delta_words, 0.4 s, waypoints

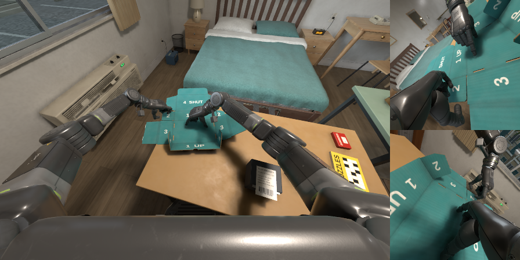R 6 598 455, -1 100 1, -99 -1 13, 72, tips 15 -13 122, 15 104 124, 6 43 74, -10 40 66, -22 39 60. L -190 601 525, 10 99 5, -90 11 -43, 27, tips 16 -18 106, 16 -77 108, 7 -43 74, -10 -40 66, -22 -39 59. Base. Head 0 54. Camera 1410, 0 82 57, 100 0 0

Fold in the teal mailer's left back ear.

R right 3 down 16 near 2 tipright 1 close 16t496520504i500487503m500500500r500500500l500500500 L right 3 down 11 away 9 tipaway 6 ccw 3 tipright 12 close 1t500500500i500500500m500500500r500500499l500500500 B500500500
